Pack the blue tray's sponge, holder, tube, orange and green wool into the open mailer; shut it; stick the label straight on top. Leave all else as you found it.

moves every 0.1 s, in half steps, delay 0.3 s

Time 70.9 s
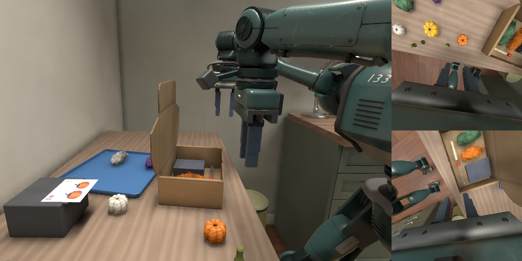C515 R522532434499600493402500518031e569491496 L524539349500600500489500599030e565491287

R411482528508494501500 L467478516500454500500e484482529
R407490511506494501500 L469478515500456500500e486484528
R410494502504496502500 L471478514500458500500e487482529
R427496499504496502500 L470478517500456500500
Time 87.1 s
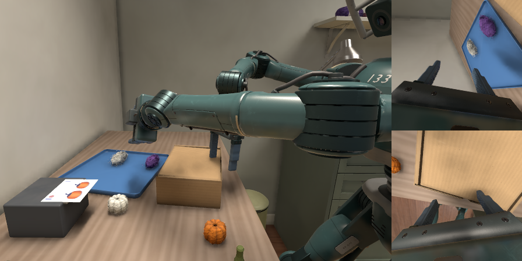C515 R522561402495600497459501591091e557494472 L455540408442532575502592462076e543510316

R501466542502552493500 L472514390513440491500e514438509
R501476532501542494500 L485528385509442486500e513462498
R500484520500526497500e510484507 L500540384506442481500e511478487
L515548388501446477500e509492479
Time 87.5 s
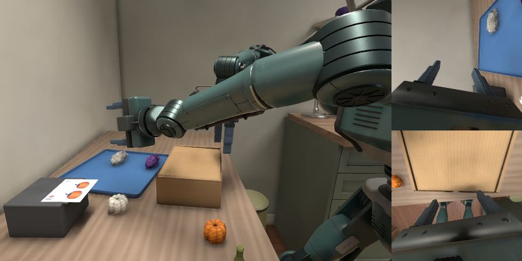C515 R522551411498600499495501600091e560489477 L447538389416521550515598483076e546493318

L521556403498454477500e506512471
L521570423497464480500e499538468
L512570452498478487500e494554475
L502560479498490494500e492556486
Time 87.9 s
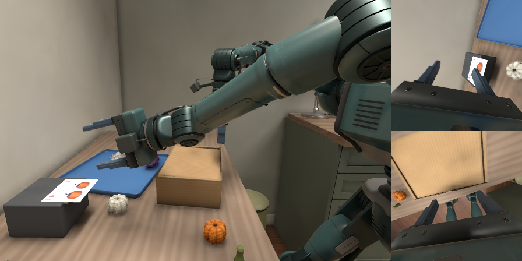C515 R522548414500600499511501599091e561486478 L448546364406533512533595497076e548491313

L496540495e494542495
hold
hold
hold
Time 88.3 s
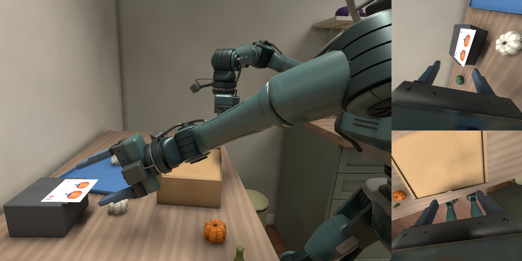C515 R522549414500600499511501599091e561487478 L450560355409541498541591501076e547502309

R498500501500500500460 L498500501500500500462
R490500507500500500460 L497502502
R478498514500500500460 L494504505500502500500e499512498
R462496523500498500460 L486504505e497518500
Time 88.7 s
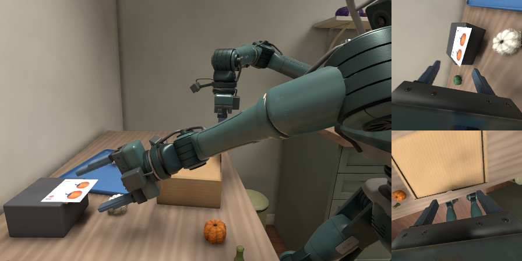C515 R522548414500600499511501599091e561487478 L450561355409540498540591501076e547502309

R452494530502498499460 L480508503e493522508
R448492533500498500460 L470512502
R448494533501498502500 L464516501
R459494525 L470512502
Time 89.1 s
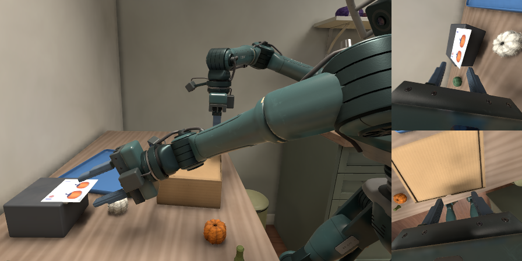C515 R516548418500600499510501600058e561488478 L447561355409540499540591500041e546506310

R473496517 L481508501
R487498509 L492504499
hold
hold
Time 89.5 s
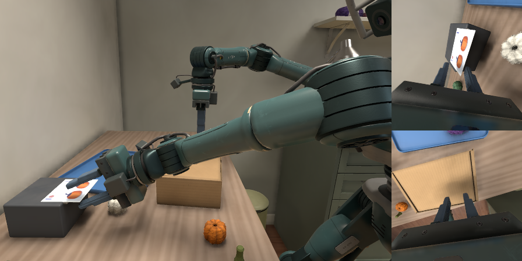C515 R506546424500600500509500600023e559490476 L441564356409541499541591500038e544509315

hold
L500500500500500500462
hold
hold
hold
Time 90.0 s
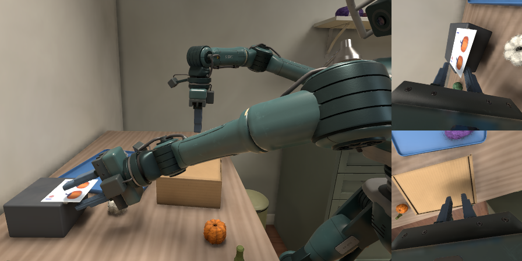C515 R505546425500600500509500600023e559490476 L440565356409541499541591500035e544509315

hold
hold
hold
hold
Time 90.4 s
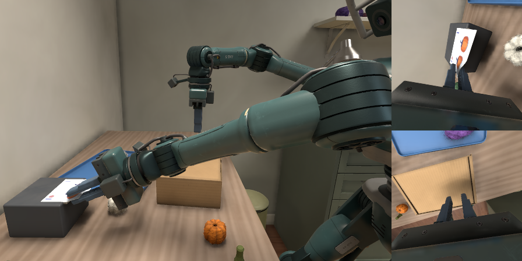C515 R505546425500600500509500600023e559490476 L440565356409541499541591500000e544510315

L498496501496500501500
L498494501486500501500e500506503
L498492501476500500500
L498490501466500500500e496502515
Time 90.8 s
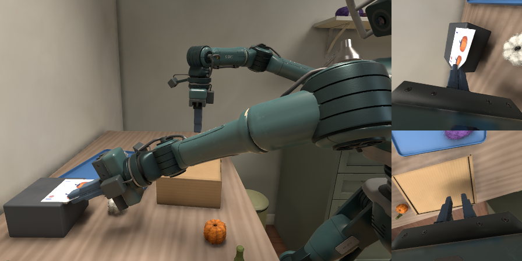C515 R505546425500600500509500600023e559490476 L440565356409541498541591499000e544509315

L500488503460500502500e494502522
L500488503461502501500e492502523
L498488504466502500500e494506519
L498490504471500501500e496506518
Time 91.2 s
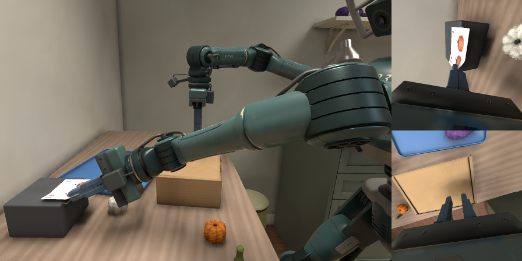C515 R505546425500600500509500600023e559490477 L440564356409540488542588477000e543510318

L498492504474502502500
L500492503475502503500
L498492504474502502500
L498492504474500502500e498512514
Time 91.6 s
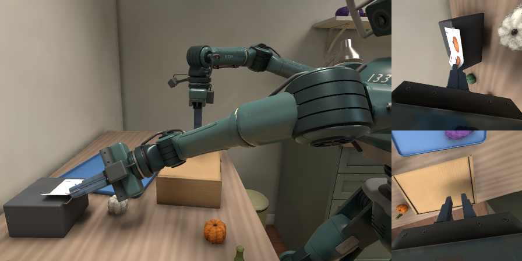C515 R505546425500600500509500600023e559490476 L440563357409537479542580457000e541511323

L499492506474500502500e500514510
L498492504477502502500
L499492506476502500500
L499490506474502502500
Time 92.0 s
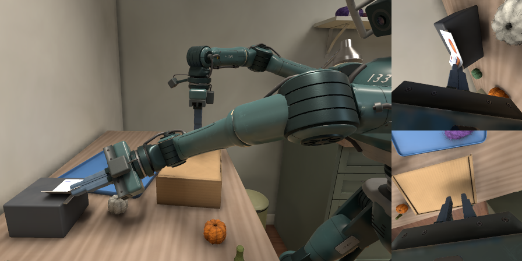C515 R505546425500600500509500600023e559490476 L440562357409532472542569441000e541513326

L499490506477502502500e497512512
L498490504478502501500e499514506
L500488503481502501500
L500494503488502501500
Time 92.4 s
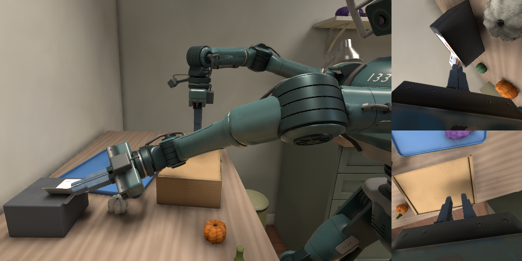C515 R505546425500600500509500600023e559490477 L440562358409526467542557429000e540514330

L500502500493500500500
L500500500494500499500
L501500502497500500500
hold
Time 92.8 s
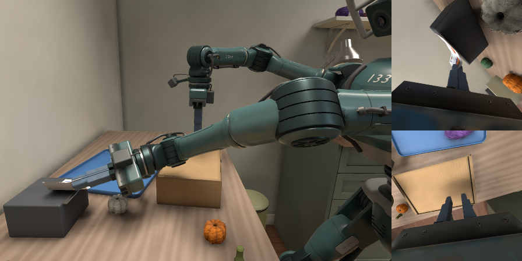C515 R505546425500600500509500600023e559490476 L440559358409522465541549424000e540515332

hold
hold
hold
hold
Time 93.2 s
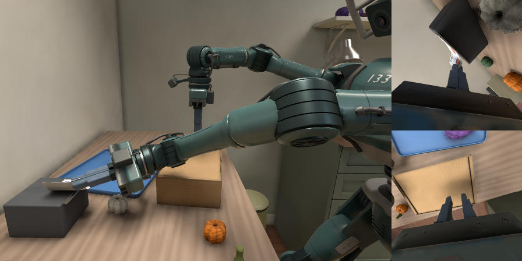C515 R505546425500600500509500600023e559490476 L440559358409521464541548423000e540515332

L500496500506500501500
L500492497513500501500
L499486496523500501500
L499482496532500499500
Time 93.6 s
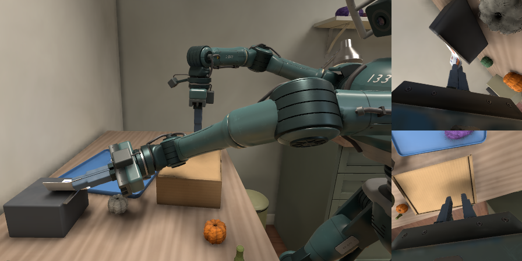C515 R505546425500600500509500600023e559490476 L440559359409522465541550424000e540514332

L501480494534500500500
L501482494536500501500
L499484496537500500500
L499484496537500500500e509486469
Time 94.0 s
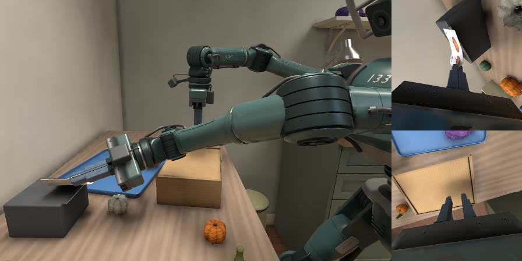C515 R505546425500600500509500600023e559490476 L440556358409529471541565436000e541512325

L502484499536500501500
L506484501533500501500
L524490512528502502500
L546494529524504502500
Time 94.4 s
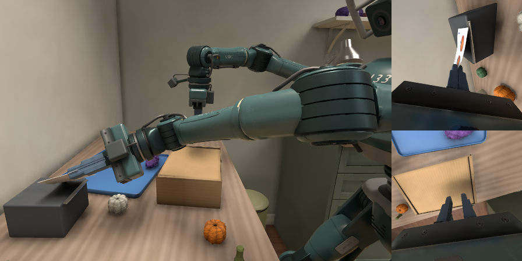C515 R505546425500600500509500600023e559490476 L440552357409536480541580457000e543510318

L566498543520504503500
L580502553516504505500
L587504555514504505500
L588504557512504506500e502504493
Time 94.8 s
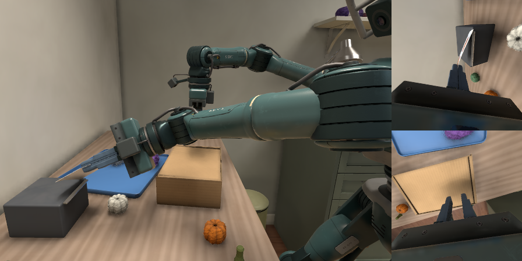C515 R505546425500600500509500600023e559490476 L450550363408537489539588473000e545510311

L588502560512506506500e498506504
L588504560512506506500e495508511
L588504557514504505500
L587504558514504505500
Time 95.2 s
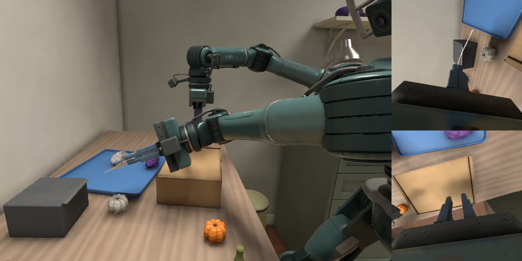C515 R505546425500600500509500600023e559490476 L469551375406534496534592481000e546511309

L588502560512506506500
L587504558511506505500e487514539
R497500500 L584506555512504503500
R493502498 L576510551511504505500
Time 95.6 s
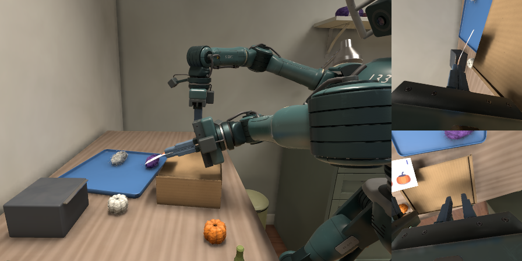C515 R505546425500600500509500600023e559490476 L489551388405530504529595489000e544515314

R485508493 L553522536508502504500
R476514488 L530536520504502502500
R477522479 L514540509503502500500
R483526473 L504536502
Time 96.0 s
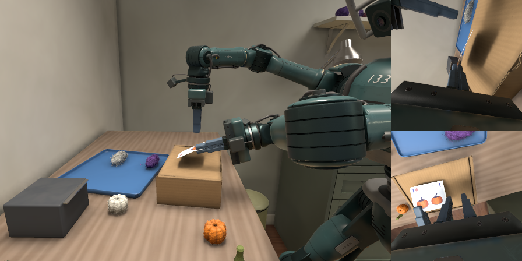C515 R503547424500600500509500600023e559491475 L506554399404526508526596496000e541520323

R491522474 L500526500
R497514482 L498514501
R500506493 L500506500
hold
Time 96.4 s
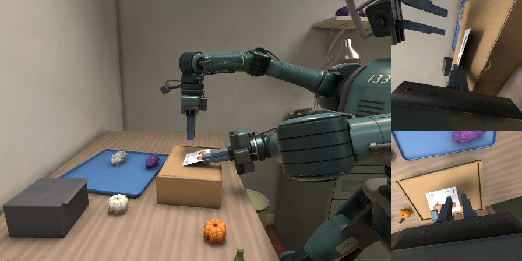C515 R499552419500600500509500600023e556494468 L507561400404526510526597498000e542525325

hold
R498508494
R497518485
R494532478
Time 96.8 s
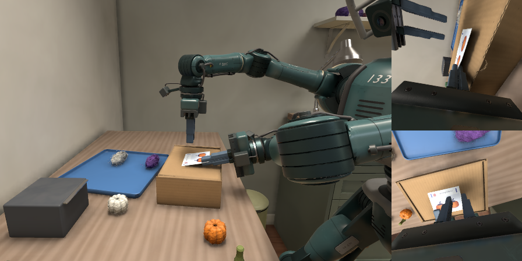C515 R499553418500600500509500600023e556495468 L507562400404526510526597497000e542526325

R492538471
R494536475
R495530484
R497524492
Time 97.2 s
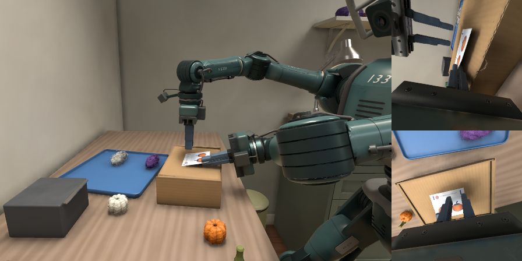C515 R498559414500600500509500600023e554498463 L507562400404526510526597497000e542526325

R500520497
R500514500
R501514502
R501516502
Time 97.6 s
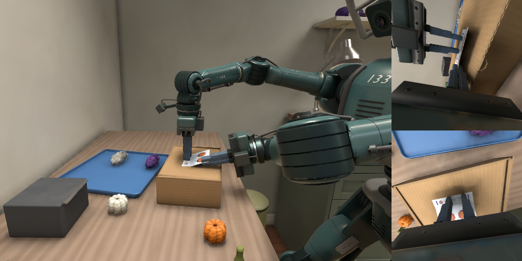C515 R497564411500600500509500600023e553501461 L507562400404526510526597497000e542526325

hold
L500500500
hold
L500500500500500500510
L500500500500500500509
hold
